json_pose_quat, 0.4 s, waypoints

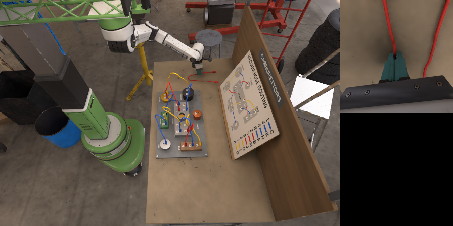R 748 306 15, 10 1 -99, 10 -100 0, 5. Base. Camera 593 -786 1125, -5 55 -84, 100 0 -7
{"arm": {"position": [0.748, 0.306, 0.015], "rotation": [0.002, -0.998, -0.048, -0.051], "gripper": 0.005}, "base": [0.000, 0.000, 0.000]}

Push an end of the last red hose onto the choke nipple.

{"arm": {"position": [0.748, 0.306, 0.014], "rotation": [0.002, -0.998, -0.048, -0.052], "gripper": 0.022}}
